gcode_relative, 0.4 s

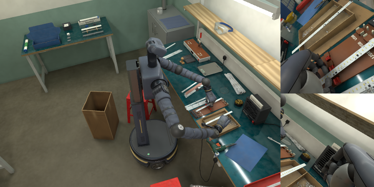R 542 -366 891, 53 47 -71, 53 47 71, 0, tips 21 44 80, 17 48 124, 6 43 74, -10 41 66, -22 39 60. L 524 -97 773, -1 1 -100, -30 95 1, 3, tips 19 -33 106, 19 -59 108, 6 -44 65, -10 -42 57, -21 -41 52. Base. Camera -104 -1379 2293, 1 72 -70, 99 -11 -10

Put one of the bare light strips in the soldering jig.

T2 G91 G1 X0.0 Y0.0 Z0.0 A0.0 B0.0 C0.0 S3.6
T2 M100 (thumb) 0.4 5.0 1.9
T2 M100 (index) -0.5 -4.7 2.3
T2 M100 (middle) 0.0 0.0 -0.9
T2 M100 (ring) 0.2 0.0 -0.4
